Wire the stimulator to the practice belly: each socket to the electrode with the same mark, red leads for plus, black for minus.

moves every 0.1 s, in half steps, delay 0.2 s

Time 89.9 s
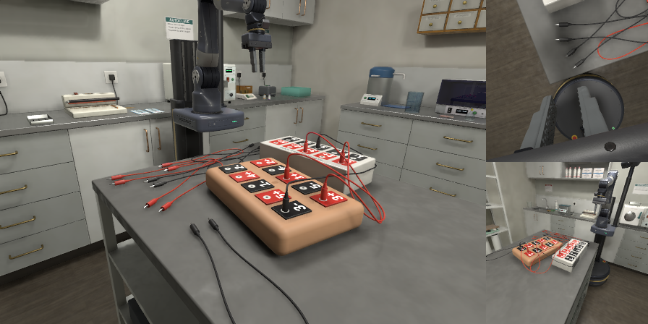C520 R509510521509599488421500439027e452427590

B508439500
B508441500
B507447501
B506456501
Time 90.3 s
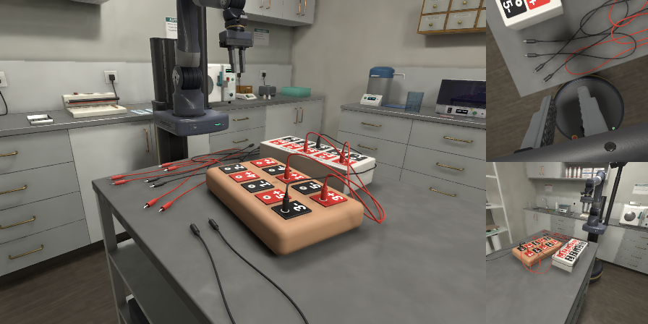C520 R488510499509599488421500439027e433427570

B505466500
B503477500
B502489500
hold
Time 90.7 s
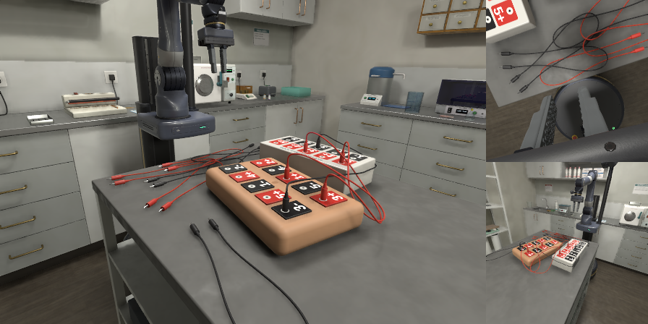C520 R478510488509599489421500439027e422427559

hold
hold
hold
hold
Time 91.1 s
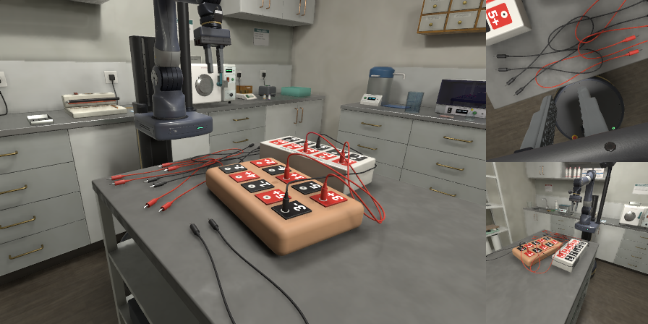C520 R477510487509599488421500439027e422427558

B506501503
B519504509
B533508515
B539509518
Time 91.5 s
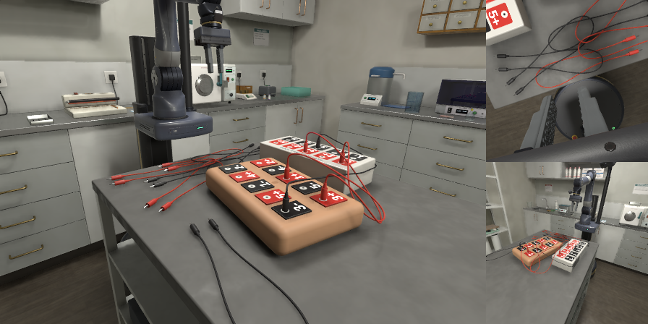C520 R478510487509599488421500438027e425427556

B534508516
B521505510
hold
hold
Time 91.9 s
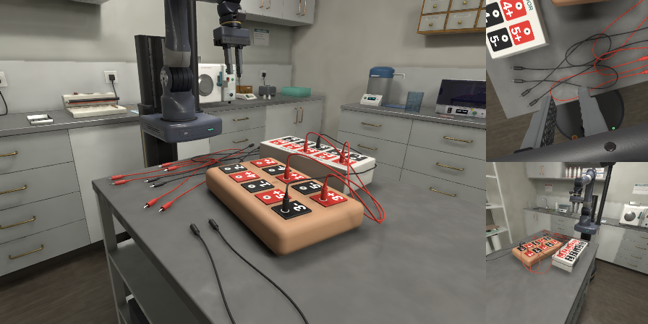C520 R496511480509599489424500435027e437427548

hold
hold
hold
hold
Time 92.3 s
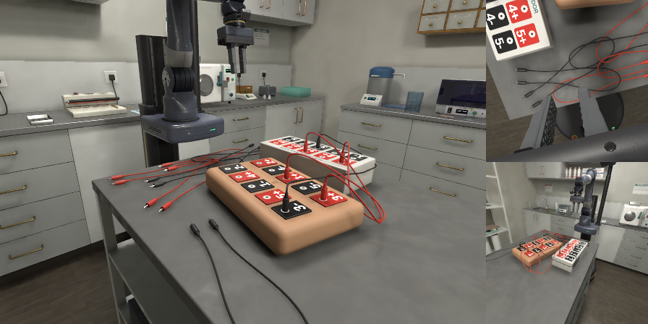C520 R496510481510599489424500434027e437427548

hold
R479498488501490510500
R457498473502480520500
R436498458503476525500
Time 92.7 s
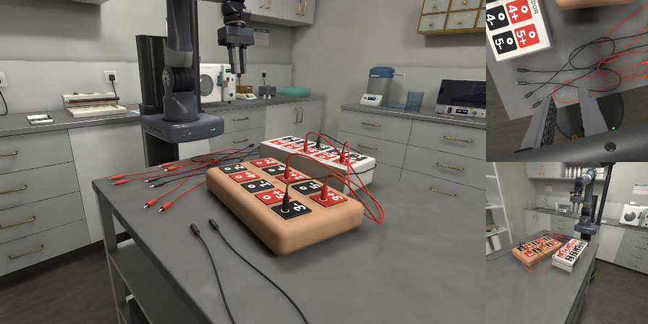C520 R494510480507599489426498432027e437427548

R421498451503476525500
R416498446501476524500
R416498446501476524500
R415498448503476525500
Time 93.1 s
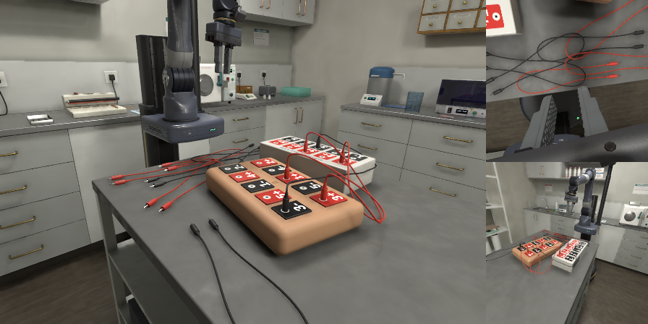C520 R479510469491599491442488420027e439427543

R417496448503476525500
R418496446501476524500
R418498446501474524500
R416498446501474524500
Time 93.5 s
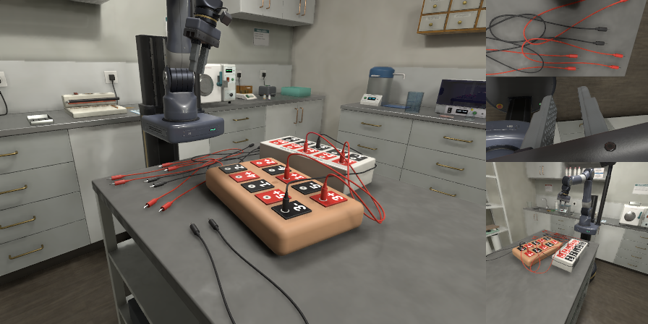C520 R461509458475596491460481410027e440429537

R418496446501476524500
R420498446501476524500
R420506446501476524500
R423520451501476524500
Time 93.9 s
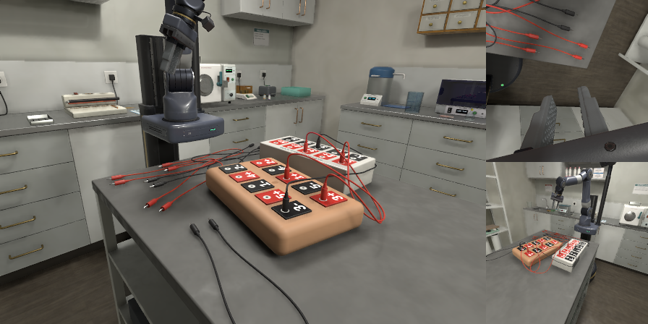C520 R443509446461591486482478404027e439430531

R429536454501476526500
R444558461501474526500
R459576469501474524500
R478588481501476524500
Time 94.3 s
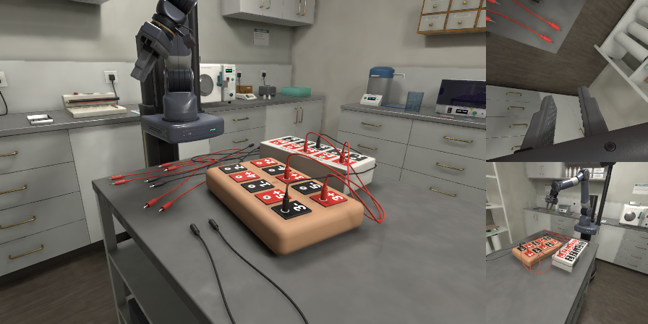C520 R427517436448583479504479402027e439432523

R491594491501476524500
R500594496501474522500
R502594498501474522500
R502594498501476522500
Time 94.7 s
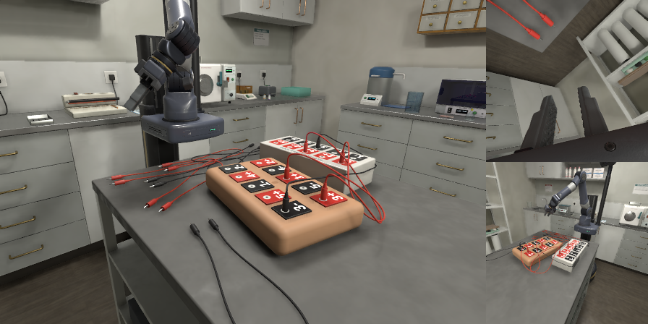C520 R424537433439573470526483405027e443438512

R504594498501476522500
R502594500501474524500
R502590500501474524500
R502576498501476522500
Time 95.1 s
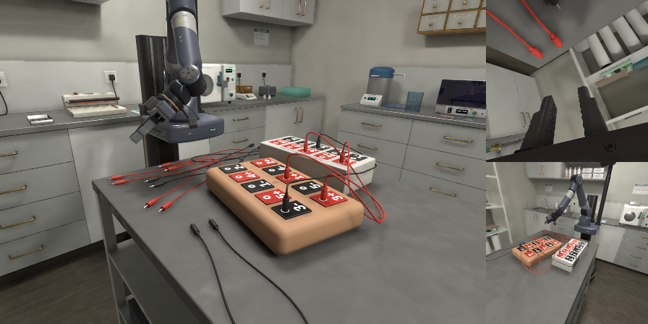C520 R425558433433562459546491412027e450448498

R502556498502478520500
R502528500503486512500
R500508502
hold
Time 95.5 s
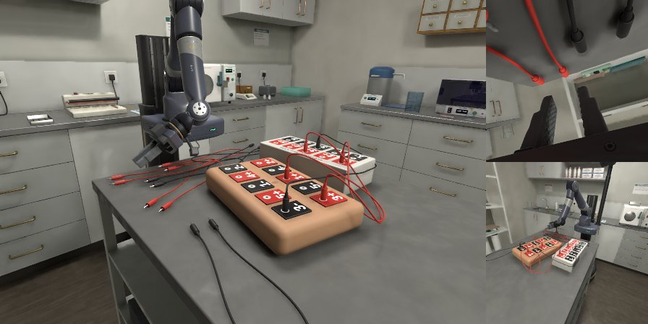C520 R425571432432553450560501420027e455459489

hold
R478504485500502500500
R457510471500504500500
R453516470500506500500
R464520478498506500500
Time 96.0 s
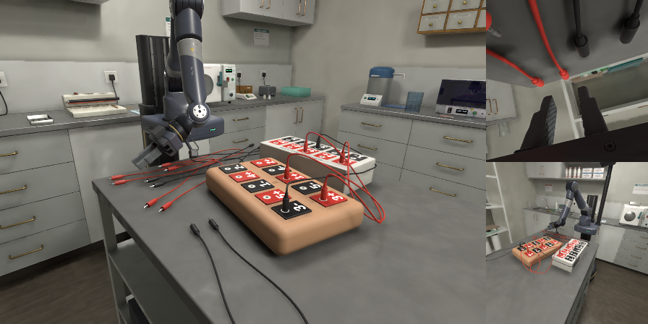C520 R422572430432553450559501419027e452461486

R478528485
R487530492
R494524497
R498516500
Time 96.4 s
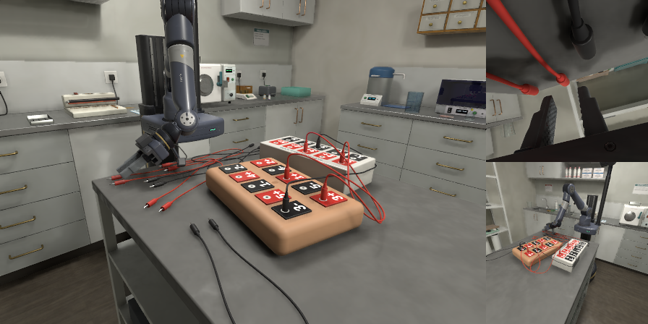C520 R415577426430553452556500417027e449467481

R500508500
hold
hold
R500500502500500500472
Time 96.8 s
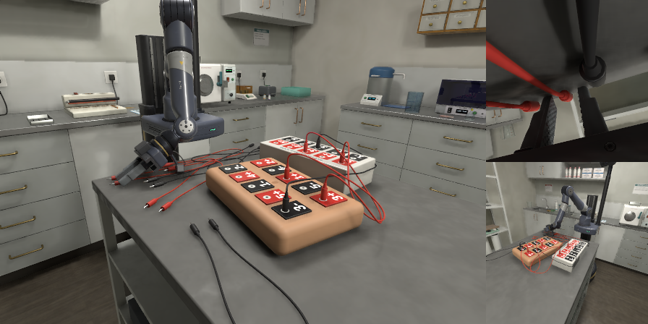C520 R415580425430553452556500417027e449469480

hold
hold
hold
hold
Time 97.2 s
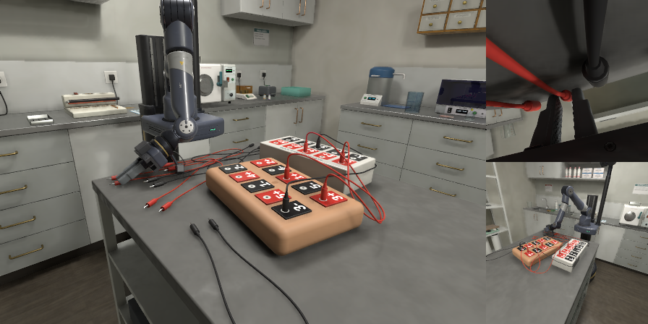C520 R415580425430553452556500417011e449469480

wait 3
R498478502
R498452502502500498500
R498424502509500489500
R498408500514500480500
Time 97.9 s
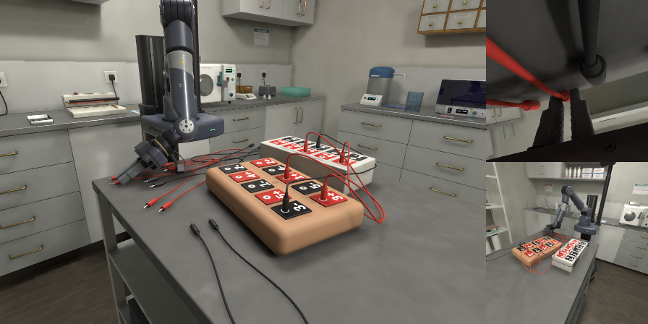C520 R415577425430553452557500418010e449464482

R496402502517500474500
R498402502519500472500
R502402500519500474500
R512406501519500474500
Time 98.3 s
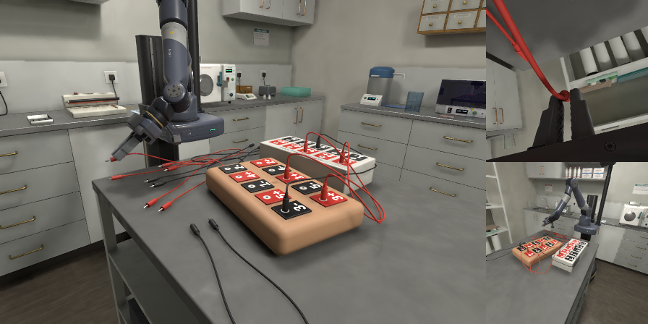C520 R414558425440568459557500418010e440446499

R532414502519498474500
R550424504519498472500
R572446504519498472500
R586466504519498474500
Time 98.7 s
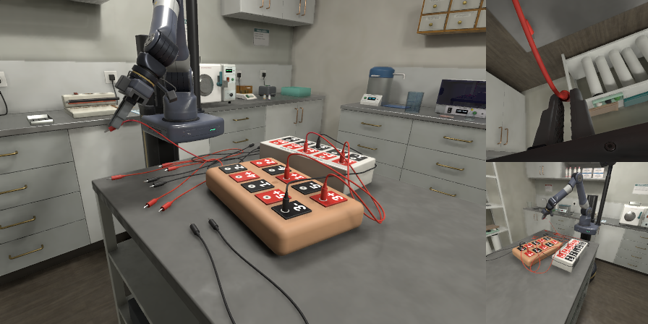C520 R419538425455584469557500418010e437437512

R594484505519496474500
R598496505519496472500
R596504505519496472500
R598506505521496474500
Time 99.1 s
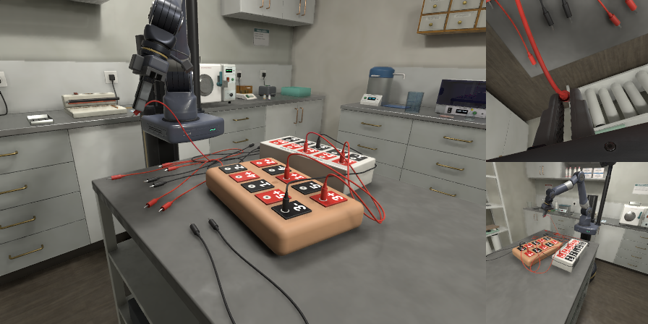C520 R438531426474595481559500419010e440438511

R598504505521496474500
R598504505519496474500
R596504505519496474500
R596504505519494474500
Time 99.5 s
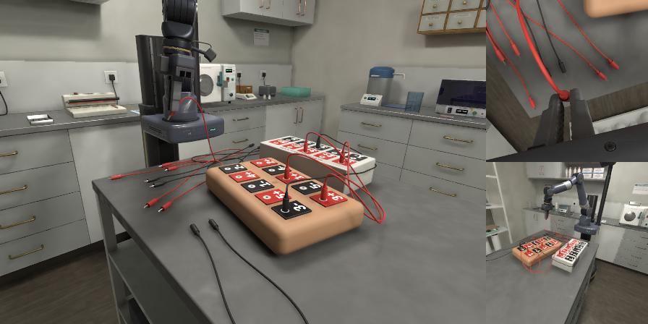C520 R460532426493600495561501421010e445442505

R598502505521492474500
R598502505521492476500
R596506505519492476500
R596512507521490476500
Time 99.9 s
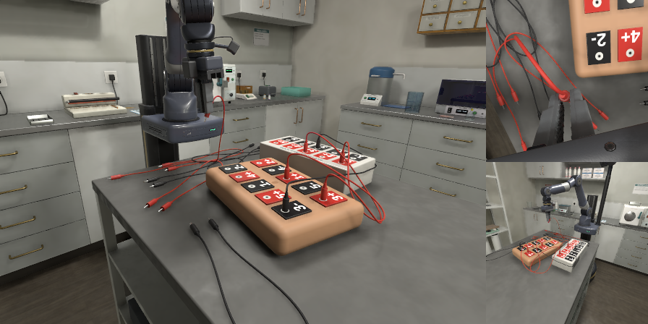C520 R482532427512599511565501424010e451449497

R592524507521486478500
R586540504520484480500
R564562503518482482500
R536580502516478484500
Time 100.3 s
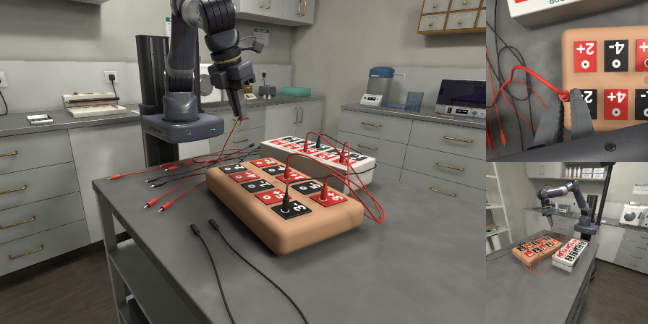C520 R503537428526593528572501431010e458463487

R514574502514476487500
R504558500509474493500
R500530500504484496500
R498508502
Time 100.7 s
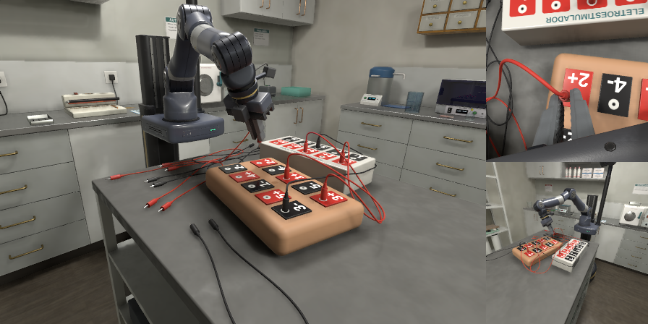C520 R510552428529585543583500444010e463479478

hold
hold
hold
R500512498
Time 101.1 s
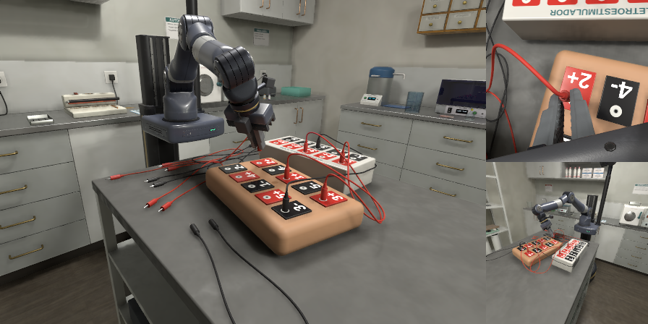C520 R510555428528585546585500448010e463481477

R500524496
R500522496
R498512498
R498508502
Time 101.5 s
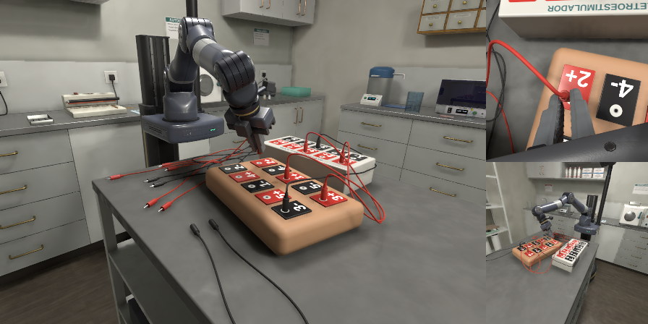C520 R511558428527585546585501448010e463484476

R500508502
R500508502
R500510502
R498514500
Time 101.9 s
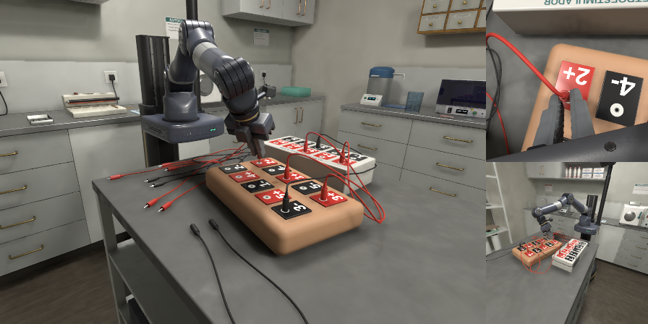C520 R511561428527585546585500448010e464485476

R498518500
R500520500
R500526500
R500522500
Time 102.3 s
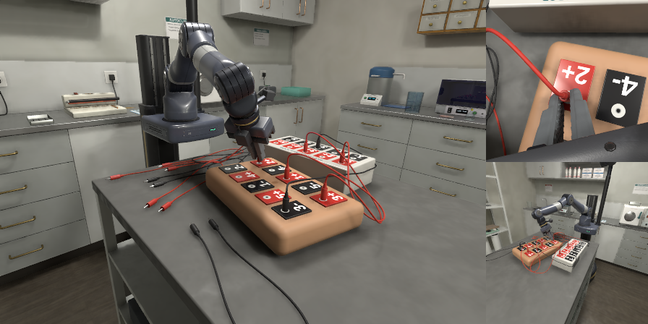C520 R510563428528584546585500448010e464487475

hold
R498518500498500502500
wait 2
R500510500
R500502500
R500498500
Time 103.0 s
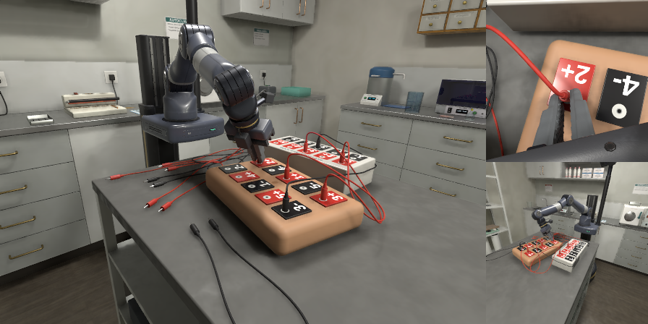C520 R510564428528584546586500448010e464487475

R498496500
hold
hold
R498496500498500500517
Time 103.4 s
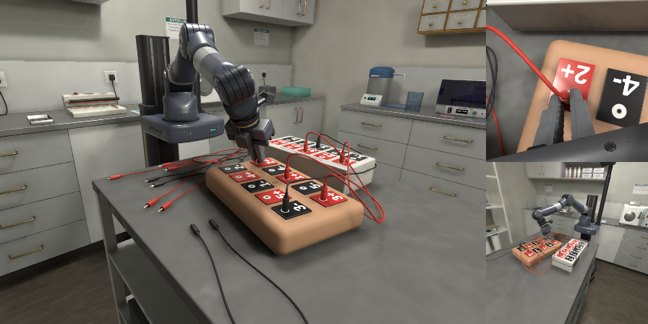C520 R511564428527585546586501448010e464486475

hold
hold
R500498502500500500500
R500498502
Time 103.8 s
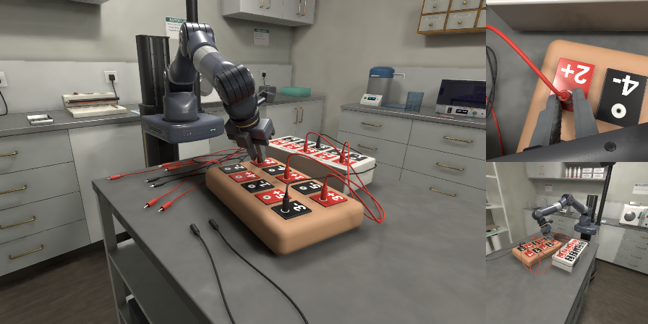C520 R510563427527585545586500448024e464486475

hold
R498496500500500500503
R496490498
R493484495
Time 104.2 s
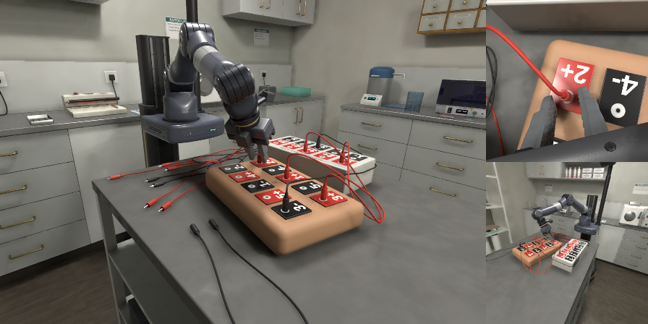C520 R511563427527585546586500448027e464486475

R491478491
R491476491498508502500
R490474497493522505500
R491474507489532507500
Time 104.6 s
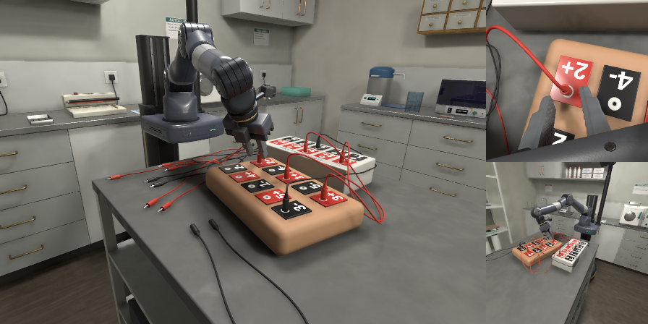C520 R509559425528585544584500446030e463485475

R492476515489536509500
R495482524489536509500
R497486528491534509500
R499488530491534511500
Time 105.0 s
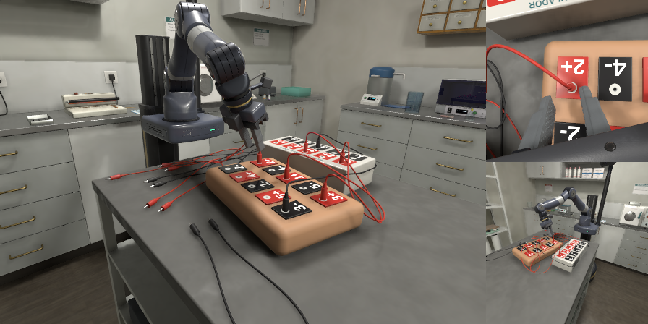C520 R508554428532590530568500426030e460468483

R499492530493536511500
R499492530493536511500
R499494530493534511500
R500494532494534513500
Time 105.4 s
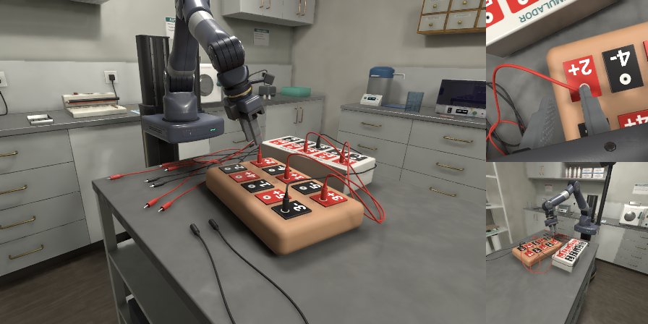C520 R507553434530594516545500411030e459456493

R500496532496536514500
R500496532496536514500
R500496532498534514500
R501496530499534512500
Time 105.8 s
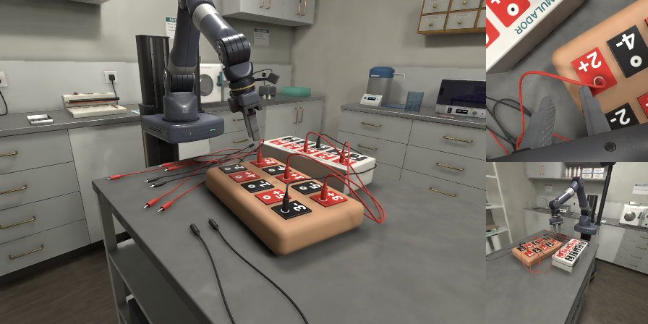C520 R508552441523597505520500402030e460449501

R503498530499536512500
R502498532500536514500
R500498532502536514500
R501496530503536512500
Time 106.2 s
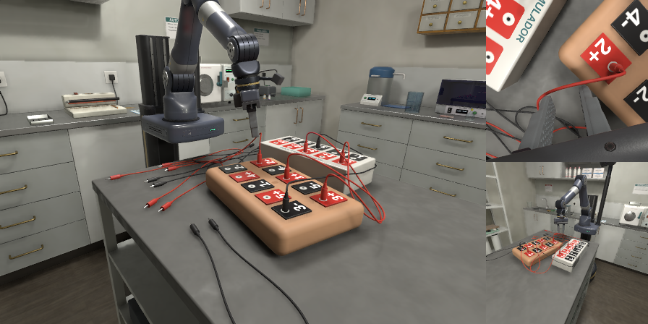C520 R508552448513599499493500400030e462446507

R503498530503534512500
R503498530505534513500
R503498530505536513500
R503496530505536513500
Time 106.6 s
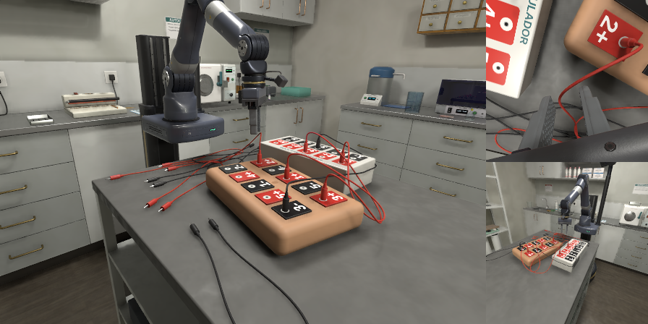C520 R509551454503600499467500406030e465445511

R504496533507536511500
R505498531509536511500
R503500530509534511500
R503500530509534511500
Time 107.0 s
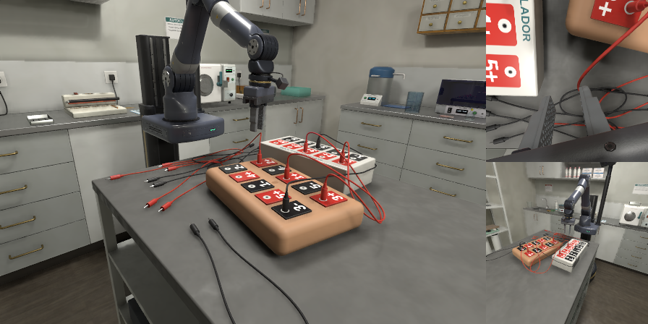C520 R510551461494600504442500418030e467445512

R505498531509536509500
R505498529511536507500
R503496530511534507500
R503498530511534507500
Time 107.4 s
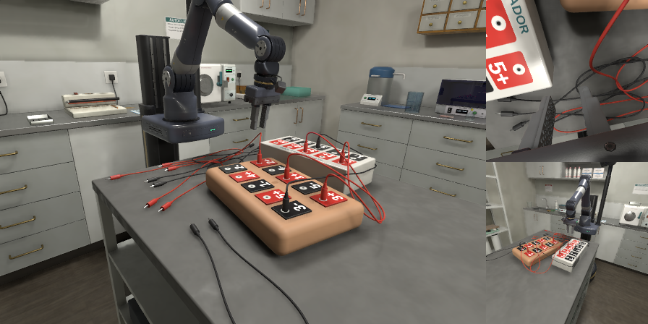C520 R511551468489598514423500437030e470446512

R503498530511536507500
R505498529513536506500
R505498529514534504500
R503498529514536504500
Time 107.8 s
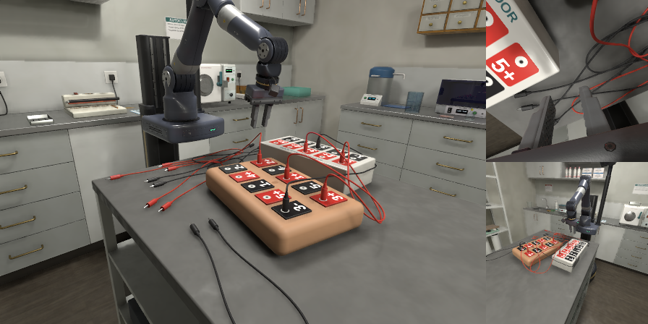C520 R513550474489596526409500460030e471447511

R503498529514536504500
R505498529514534504500
R505500529514534502500
R503500529514536500500
